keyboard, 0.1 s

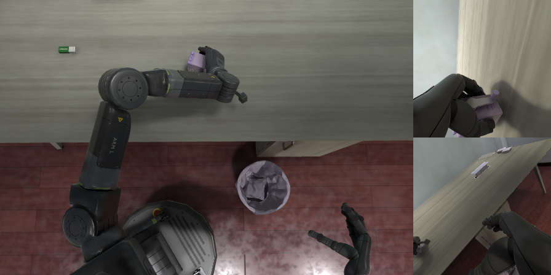R 311 774 -60, -54 50 68, 83 17 53, 96, tips 15 -12 123, 21 106 124, 4 106 125, -13 107 122, -28 104 102. L -13 983 453, -60 77 23, -36 0 -93, 40, tips 16 -18 124, 21 -73 125, 4 -73 125, -13 -72 121, -28 -89 109. Camera 1782, 0 98 20, 100 0 0

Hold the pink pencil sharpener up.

L> r5 s4 i1 e5 x15
